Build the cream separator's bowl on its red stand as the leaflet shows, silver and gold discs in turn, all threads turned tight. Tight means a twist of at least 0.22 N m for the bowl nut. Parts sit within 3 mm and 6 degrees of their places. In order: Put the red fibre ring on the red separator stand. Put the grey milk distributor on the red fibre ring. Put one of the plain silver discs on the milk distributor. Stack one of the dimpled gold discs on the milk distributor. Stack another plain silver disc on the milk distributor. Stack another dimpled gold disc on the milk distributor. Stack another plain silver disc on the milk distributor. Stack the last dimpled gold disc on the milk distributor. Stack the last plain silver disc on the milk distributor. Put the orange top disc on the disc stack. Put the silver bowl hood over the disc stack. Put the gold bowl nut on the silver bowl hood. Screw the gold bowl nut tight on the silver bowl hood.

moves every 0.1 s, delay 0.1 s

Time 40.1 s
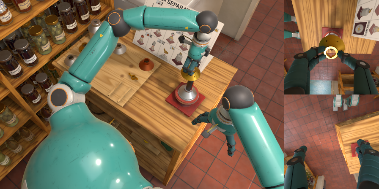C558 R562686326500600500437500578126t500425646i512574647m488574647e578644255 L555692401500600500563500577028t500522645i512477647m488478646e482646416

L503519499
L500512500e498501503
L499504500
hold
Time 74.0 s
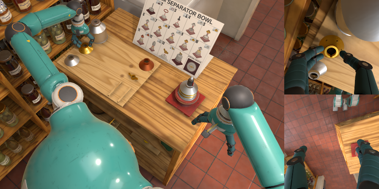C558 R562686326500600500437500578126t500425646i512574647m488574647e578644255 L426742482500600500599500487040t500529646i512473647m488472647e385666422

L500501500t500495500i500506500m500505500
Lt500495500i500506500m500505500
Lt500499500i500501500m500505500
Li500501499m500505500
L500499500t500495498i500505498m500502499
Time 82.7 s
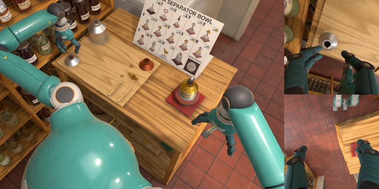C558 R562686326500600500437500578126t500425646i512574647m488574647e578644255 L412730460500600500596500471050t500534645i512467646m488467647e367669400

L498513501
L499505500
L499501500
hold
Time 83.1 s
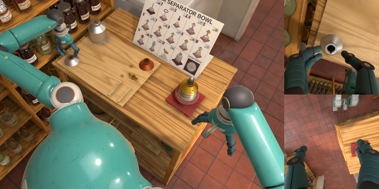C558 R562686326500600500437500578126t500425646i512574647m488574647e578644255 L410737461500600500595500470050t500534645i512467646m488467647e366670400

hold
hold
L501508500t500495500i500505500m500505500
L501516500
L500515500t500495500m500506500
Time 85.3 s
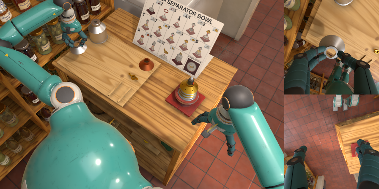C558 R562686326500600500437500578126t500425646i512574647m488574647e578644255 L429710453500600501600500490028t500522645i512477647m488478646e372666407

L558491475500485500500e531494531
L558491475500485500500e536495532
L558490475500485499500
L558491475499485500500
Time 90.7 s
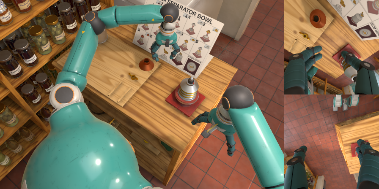C558 R562686326500600500437500578126t500425646i512574647m488574647e578644255 L527710433500600496600500492050t500534645i512467647m488467647e456666438

L467530538502555498500
L471537533502549499500e469511506
L476543527502541500500
L484540518502526500500
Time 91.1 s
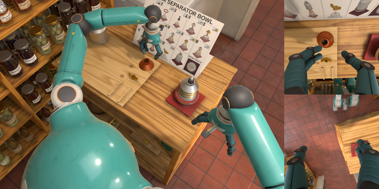C558 R562686326500600500437500578126t500425646i512574647m488574647e578644255 L513724448500600499568499427050t500534645i512467647m488467647e440672442

L492531509501511500500
L497518504
L499508502
hold
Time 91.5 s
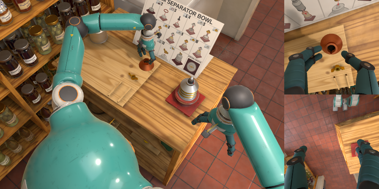C558 R562686326500600500437500578126t500425646i512574647m488574647e578644255 L510736452500600500555500416050t500534645i512467647m488467647e436676442

hold
hold
L500508499t500495500i500505500m500505500
L501515499500501500500
L501515499i500505500m500505500
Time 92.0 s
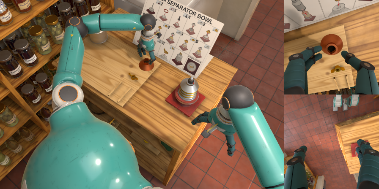C558 R562686326500600500437500578126t500425646i512574647m488574647e578644255 L510737452500600500555500417049t500533645i512468647m488468647e436677442

L501509500t500495500i500505500m500505500
L500504500t500495500i500505500m500505500
Lt500495500i500505500m500505500
Lt500495500i500505500m500505500
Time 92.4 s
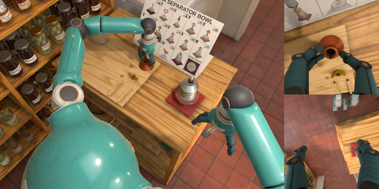C558 R562686326500600500437500578126t500425646i512574647m488574647e578644255 L510742452500600500554500416036t500527645i512474647m488474647e436679443

Lt500495500i500505500m500505500
Lt500501500i500500499m500505500
L500498500t500497499i500503499m500503499
L500488500t500490497i500508498m500507498
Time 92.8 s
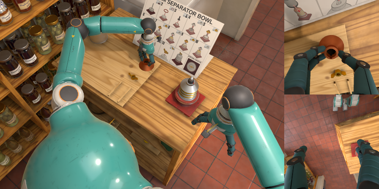C558 R562686326500600500437500578126t500425646i512574647m488574647e578644255 L510741452500600500554500416031t500525646i512476647m488478647e436679443

L500475500500498500500t500484494i500511497m500509496
L503459498500491499500t500488496i500508498m500507497
L505449494500481500500t500488496i500509497m500508497
L512446486500470500500t500489497i500509498
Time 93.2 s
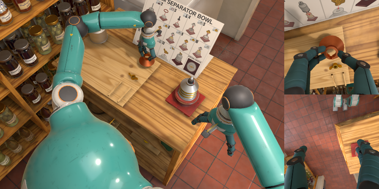C558 R562686326500600500437500578126t500425646i512574647m488574647e578644255 L511728452500600500562500421028t500523645i512477646m488479646e436675442

L520448477499462500500t500488496i500510497m500509497e523478494
L528455468500458501500t500486496i500511497m500511497
L533463462500457501500t500485495i500512497m500512497
L537472458500457500500t500484494i500513496m500512496
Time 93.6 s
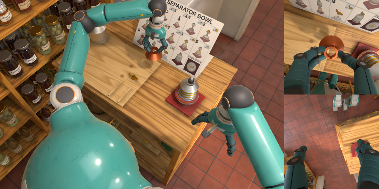C558 R562686326500600500437501578126t500425646i512574647m488574647e578644255 L520708441500600500594500466028t500523645i512477646m488479646e445667440

L538477456500457500500
L539479454500456500500
L539480454500456500500
L539480455500457500500e541482472
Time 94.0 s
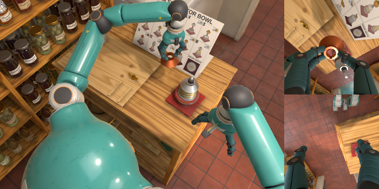C558 R562686326500600500437501578126t500425646i512574647m488574647e578644255 L537697422500600500596500529028t500523645i512477646m488479646e463661434

L538481457500459500500e540481468
L533485462500468500500
L527492468500479500500
L518504479500489500500
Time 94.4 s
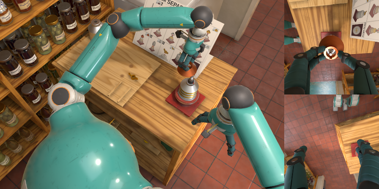C558 R562686326500600500437500578126t500425646i512574647m488574647e578644255 L552690405499600500568500573028t500523645i512477646m488479646e481654421

L511515488
L504521495
L501520498500500499500
L500513500
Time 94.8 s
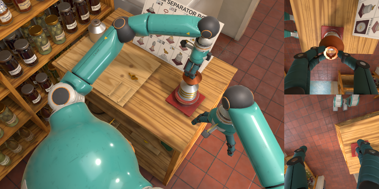C558 R562686326500600500437500578126t500425646i512574647m488574647e578644255 L557697400499600500563500577027t500523645i512477646m488479646e486655417

hold
hold
hold
L500508501500501502500
L501517502500501505500
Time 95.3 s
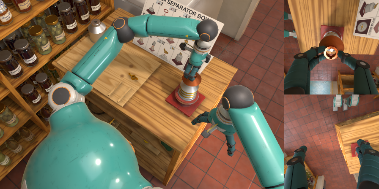C558 R562686326500600500437500578126t500425646i512574647m488574647e578644255 L557699400500600500563500578027t500523645i512477646m488479646e486657419

L501519502
L500516501
L499514500
L500512499
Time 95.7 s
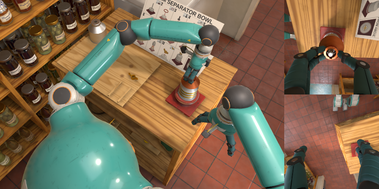C558 R562686326500600500437500578126t500425646i512574647m488574647e578644255 L557706400496600500564503577027t500523645i512477646m488479646e488660419

L501507500
L500503500
hold
hold
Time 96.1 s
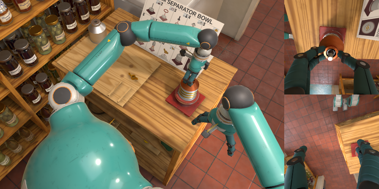C558 R562686326500600500437500578126t500425646i512574647m488574647e578644255 L557709400496600500564503577027t500523645i512477646m488479646e488662419

L500499500t500488496i500510497m500509497
L500498500t500496499i500503499m500503499
L500496500t500501500i500499500m500499500
L500493500t500502500i500498500m500498500
L499484501t500503500i500497500m500497500
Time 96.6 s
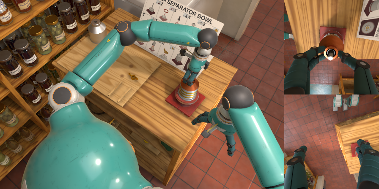C558 R562686326500600500437500578126t500425646i512574647m488574647e578644255 L557708400496600500564503577030t500524645i512476647m488478646e488662419

L497476503t500504500i500496500m500496500
L485474514t500512500i500488500m500487500
L472479527t500515500i500486500m500485500
L461487537500498500500t500512500
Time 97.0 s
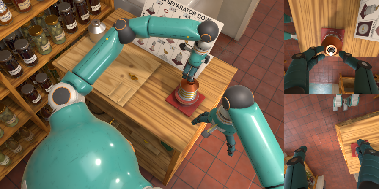C558 R562686326500600500437500578126t500425646i512574647m488574647e578644255 L554700403496600500564502577040t500529645i512471647m488473647e485658420

L456495541500497500500m500493500
L455501542500495500500
L455503542500494500500e452502523
L456503542501493500500e452501518
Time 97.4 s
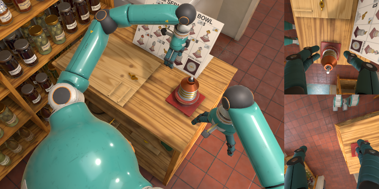C558 R562686326500600500437500578126t500425646i512574647m488574647e578644255 L536697419497600500560502580063t500540645i512461647m488461647e466658431

L456503542501492500500e454502514
L455504542500492500500
L455504542500493500500
L456503542500493500500
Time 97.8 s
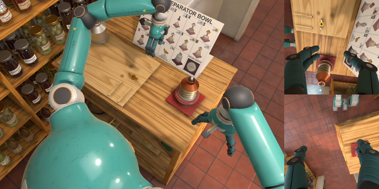C558 R562686326500600500437500578126t500425646i512574647m488574647e578644255 L517698437497600500551501586063t500541645i512460647m488461647e445659438

L456503541500493500500
L455503542500493500500
L455503542501492500500
L455503542501492499500
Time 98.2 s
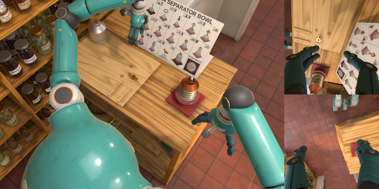C558 R562686326500600500437500578126t500425646i512574647m488574647e578644255 L497700455498600500542501591063t500541645i512460647m488461647e428662439

L456503542500493499500e472502496
L456503542500493500500e477500495
L456503542500493500500
L456504542501492500500
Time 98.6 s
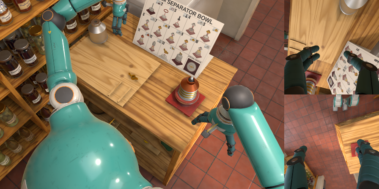C558 R562686326500600500437500578126t500425646i512574647m488574647e578644255 L477701472499600500531501595063t500541645i512460647m488461647e415663437

L456506542501492500500
L456509541501493500500
L457513540500494500500
L461519536500496500500
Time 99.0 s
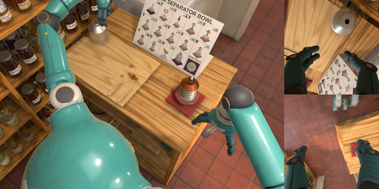C558 R562686326500600500437500578126t500425646i512574647m488574647e578644255 L458704490500600500521500598063t500541645i512460647m488461647e410664436

L468524530501498500500
L478523520
L488518511
L495511505
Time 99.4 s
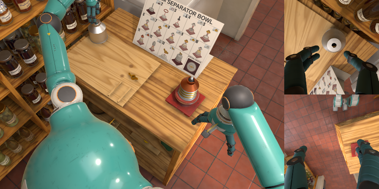C558 R562686326500600500437500578126t500425646i512574647m488574647e578644255 L444713503500600499517501599063t500541645i512460647m488461647e411667437

hold
L500501501
hold
hold
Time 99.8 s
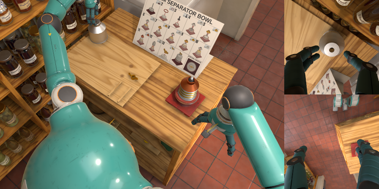C558 R562686326500600500437500578126t500425646i512574647m488574647e578644255 L442716504500600500517500599063t500541645i512460647m488461647e411668437

hold
L501510500t500495500i500505500m500505500
L502518500
L501517500t500495500i500505500m500505500
L500510500t500495500i500505500m500505500
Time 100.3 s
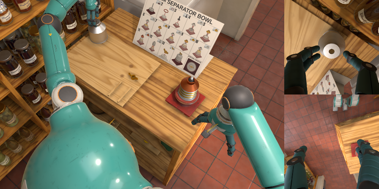C558 R562686326500600500437500578126t500425646i512574647m488574647e578644255 L443720504500600500517500599058t500538645i512463647m488463647e411669437

L500504500t500495500i500505500m500505500
Lt500495500i500505500m500505500
Lt500495500i500505500m500505500
Lt500498500i500505500m500505500
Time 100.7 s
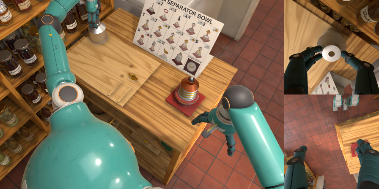C558 R562686326500600500437500578126t500425646i512574647m488574647e578644255 L443722504500600500517500599047t500532645i512468647m488469647e410669437

Lt500501500i500505500m500505500
Lt500494499i500505499m500504499
Lt500479494i500514496m500514496
Lt500466487i500523492m500523492
Lt500464484i500526491m500526491
L500498500t500464484i500527490m500527490
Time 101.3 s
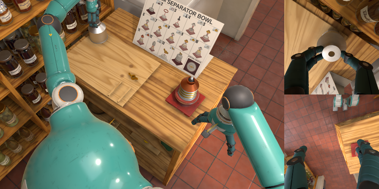C558 R562686326500600500437500578126t500425646i512574647m488574647e578644255 L443722504500600500517500599040t500529645i512472646m488473646e410669437

L500488500i500528490
L502475499t500466485
L506460494
L512451489500501500500e507485497
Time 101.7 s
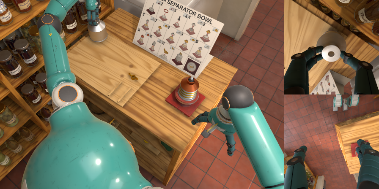C558 R562686326500600500437500578126t500425646i512574647m488574647e578644255 L443718504500600500517500599039t500529645i512472646m488473646e411668437

L522451480500503500500
L531458472500505500500
L537469465500506500500
L541478461499506500500
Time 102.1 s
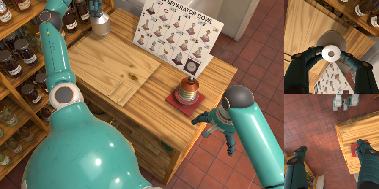C558 R562686326500600500437500578126t500425646i512574647m488574647e578644255 L452698496500600500521500598039t500529645i512472646m488473646e413663436

L543484458499506500500
L544487458499506500500
L545488458500506500500
L545489458499507500500
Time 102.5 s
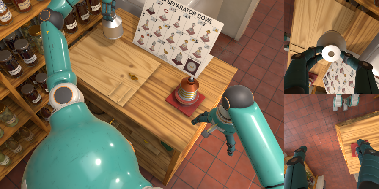C558 R562686326500600500437501578126t500425646i512574647m488574647e578644255 L470690479500600500529500596039t500529645i512472646m488473646e416661436

L545489458499507500500e523492501
L544488458499506499500e525490500
L544488458500506499500e529491500
L544489458500506500500e532488497
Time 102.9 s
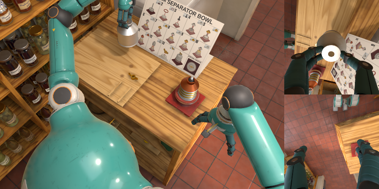C558 R562686326500600500437501578126t500425646i512574647m488574647e578644255 L490686462500600500538500592039t500529645i512472646m488473646e426658437

L545489458499507500500e534482493
L544488458499507500500e535480490
L544487458500506500500e537482488
L544488458500506499500e538482485
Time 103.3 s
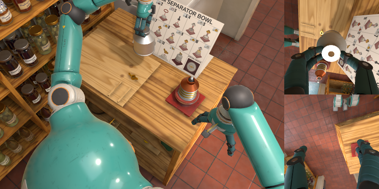C558 R562686326500600500437500578126t500425646i512574647m488574647e578644255 L509681444500600500547500588039t500529645i512472646m488473646e440651435

L544489459500506499500e539483482
L544488459500506500500e542486479
L544488458499507500500e545489476
L544488458499507500500e544491472
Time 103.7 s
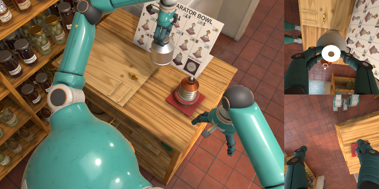C558 R562686326500600500437501578126t500425646i512574647m488574647e578644255 L528676426500600500555500584039t500529645i512472646m488473646e458644428

L543488459500505499500
L542489460500504499500
L536494465500503499500
L529499472500502500500
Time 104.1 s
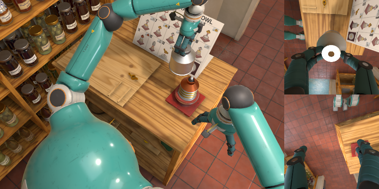C558 R562686326500600500437501578126t500425646i512574647m488574647e578644255 L547672409500600500562501579039t500529645i512472646m488473646e478641415

L519508482
L510517490
L504521497
L501519500
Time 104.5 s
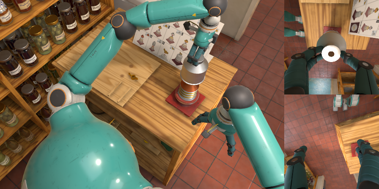C558 R562686326500600500437500578126t500425646i512574647m488574647e578644255 L557675400499600500563501578039t500529645i512472646m488473646e487642408

L500511500
L499503500
hold
hold
